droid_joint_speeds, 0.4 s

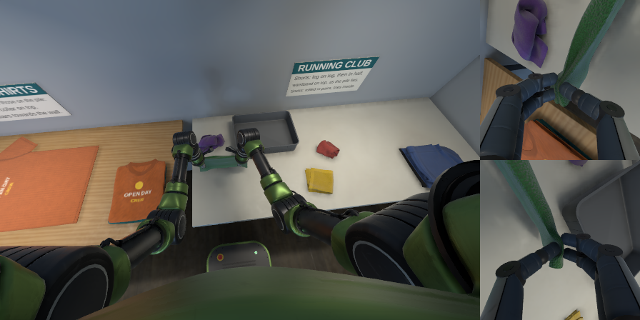R joints -15 16 76 15 -98 36, 591 -72 959, 46 -3 -89, 82 -38 43, 1, tips 0 -8 142, 12 9 145, -12 10 145. L joints -6 16 76 14 -101 22, 602 141 959, 45 -3 -89, -85 -30 -42, 1, tips 0 8 141, 12 -11 145, -12 -10 144. Torso joints 827. Base. Camera 100 -7 1815, 48 -5 -88, -11 -99 0

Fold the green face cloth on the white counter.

[-0.02, -0.09, 0.07, -0.01, 0.04, 0.01, 1.00, 0.000, 0.000, 0.000, 0.000, 0.000, 0.000, 0.000, 0.000, 0.000, -0.02, -0.11, 0.09, -0.02, 0.07, 0.03, 1.00, 0.000, 0.000, 0.000, 0.000, 0.000, 0.000, 0.000, 0.000, 0.000, 0.000, 0.000, 0.000, 0.000]
